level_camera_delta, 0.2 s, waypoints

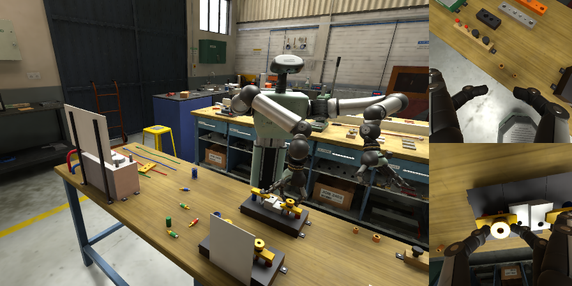R 331 545 786, 0 100 0, -75 0 66, 33, tips 0 -26 145, 23 99 133, 0 24 147, -23 102 129. L 663 466 774, -4 82 -56, -100 0 8, 39, tips 0 30 129, 23 -101 131, 0 -28 131, -23 -103 129. Base. Camera 655, 1 35 94, 100 -2 0

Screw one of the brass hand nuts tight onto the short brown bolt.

R500501500500549500481t500515494i500498501m500474489r500494505 L500500500500500500501t500501500i500497497m500500500r500500500 B500500500
